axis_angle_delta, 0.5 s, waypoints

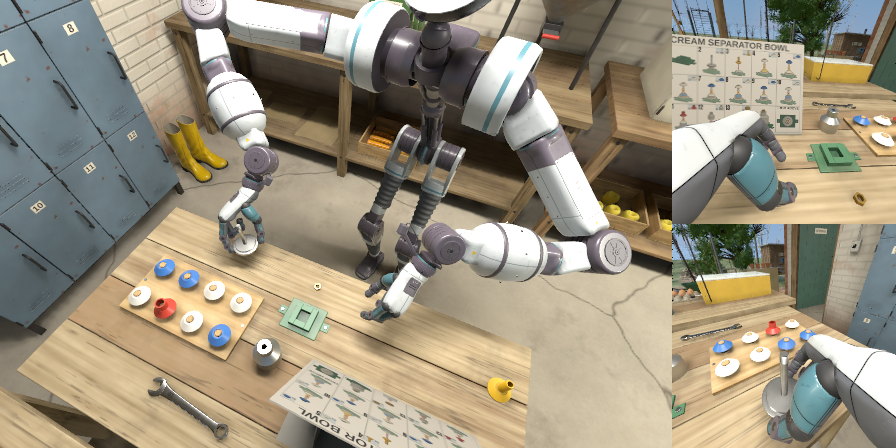R 665 -245 66, 28 45 -85, 82 -57 -3, 46, tips 21 13 153, 22 103 155, 9 55 79. L 620 166 82, 22 -53 -82, -93 -37 0, 23, tips 21 -28 153, 22 -88 155, 9 -55 93. Base. Camera 975 289 899, -51 -34 -79, -58 82 2

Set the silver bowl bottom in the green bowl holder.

right position: 2.2 9.0 3.7; rotation: 0.58 0.79 0.17 21.3; gripper: 3.1; thumb: 0.3 2.3 -0.2; index: 0.2 -2.2 -0.2; middle: 0.0 0.1 0.0
left position: 0.0 0.0 -0.1; thumb: 0.0 -0.1 0.0; index: 0.0 0.0 0.0; middle: -0.1 0.0 0.0
base: 0.0 0.0 0.0
